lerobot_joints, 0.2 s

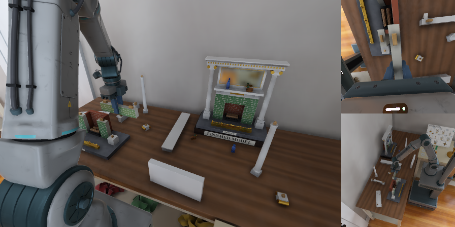R joints -10 22 18 111 -10 49 -54, 476 191 169, 0 -1 -100, 100 -3 0, 20. Torso joints 529. Base. Camera -16 -258 525, 79 33 -52, 37 -93 -2
{"j1.pos": -10.2, "j2.pos": 22.3, "j3.pos": 18.1, "j4.pos": 110.7, "j5.pos": -10.1, "j6.pos": 48.7, "j7.pos": -54.3, "grip.pos": 18, "t1.pos": 528.8, "forward.pos": 0.0, "left.pos": 0.0, "turn_left.pos": 0.0}

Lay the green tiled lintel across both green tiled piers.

{"j1.pos": -16.6, "j2.pos": 25.4, "j3.pos": 18.8, "j4.pos": 106.5, "j5.pos": -11.3, "j6.pos": 50.1, "j7.pos": -47.1, "grip.pos": 0, "t1.pos": 528.8, "forward.pos": 0.0, "left.pos": 0.0, "turn_left.pos": 0.0}
